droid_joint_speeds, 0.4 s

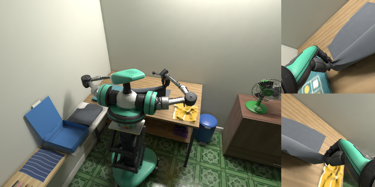R joints 122 78 -89 132 82 -89 60, 417 -244 277, -7 0 -100, 99 -10 -7, 0, tips 15 40 124, 20 52 126, 4 51 125, -12 47 122, -28 49 110. L joints 105 66 -96 131 64 -74 65, 448 169 156, -8 1 -100, -99 8 8, 1, tips 16 -38 125, 22 -53 127, 5 -54 126, -13 -47 122, -28 -49 109. Torso joints 232. Base. Camera -940 -427 1238, 75 24 -61, 28 -96 -3

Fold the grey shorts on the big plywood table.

[-0.15, -0.11, -0.07, -0.19, -0.16, 0.16, -0.06, 1.00, 0.000, 0.000, 0.000, 0.000, 0.000, 0.000, 0.000, 0.000, 0.000, 0.000, 0.000, 0.000, 0.000, 0.000, 0.000, -0.07, -0.11, -0.01, -0.20, -0.05, 0.08, -0.05, 1.00, 0.000, 0.000, 0.000, 0.000, 0.000, 0.000, 0.000, 0.000, 0.000, 0.000, 0.000, 0.000, 0.000, 0.000, 0.000, 0.000, 0.000, 0.000, 0.000]
